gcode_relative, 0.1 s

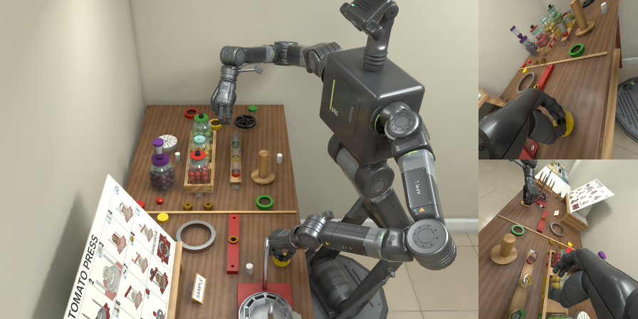R 328 -322 193, 0 0 -100, 63 78 0, 26, tips 15 26 124, 23 67 126, 6 67 125, -10 40 66, -21 39 60. L 340 195 24, 0 0 -100, -45 90 0, 11, tips 15 -34 124, 24 -58 126, 6 -61 125, -10 -40 64, -21 -39 58. Base. Camera 811 1061 1191, -28 -73 -63, -94 35 0

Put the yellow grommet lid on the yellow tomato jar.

T2 G91 G1 X0.0 Y0.0 Z0.0 A0.0 B0.0 C0.0 S0.0
T2 M100 (ring) 0.0 0.0 -1.2
T2 M100 (little) 0.7 -1.1 -2.4
